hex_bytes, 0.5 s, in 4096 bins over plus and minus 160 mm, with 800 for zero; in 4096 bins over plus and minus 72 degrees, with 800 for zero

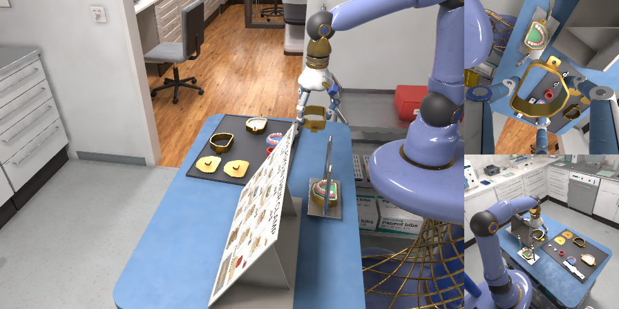R 209 523 940, -1 100 1, -98 -2 19, 77, tips 0 -46 146, 41 24 146, -40 23 146. Base. Camera 779, -2 57 82, 100 4 0

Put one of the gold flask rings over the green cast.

B30579A9F7FB80581E910800800800800800800800800800800800800
